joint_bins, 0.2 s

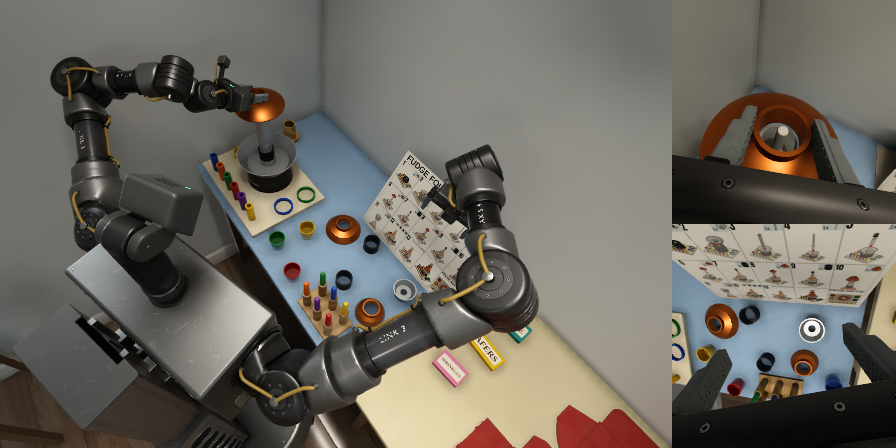R joints 131 34 -124 85 -68 33 145, 605 -299 1089, 17 16 -97, -3 -98 -17, 110. L joints 119 58 -98 121 -66 -33 -32, 623 351 1134, 88 1 -47, 0 -100 0, 53. Torso joints 666. Base. Camera -6 -375 1867, 46 30 -83, 60 -80 4

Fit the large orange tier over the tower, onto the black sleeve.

128 128 128 128 128 128 128 255 117 131 126 131 136 118 124 103 128 128 128 128
